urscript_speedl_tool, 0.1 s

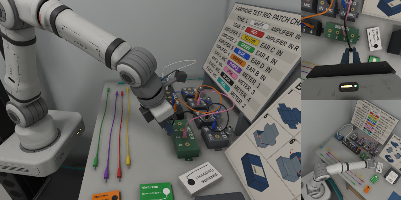R 49 363 422, 36 92 14, 39 -1 -92, 10. Camera 1281, -1 53 85, 100 1 0

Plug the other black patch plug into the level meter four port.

speedl(in_tool([0.063, 0.010, 0.018, -0.07, 0.66, 0.14]), a=5)
rq_move(254)
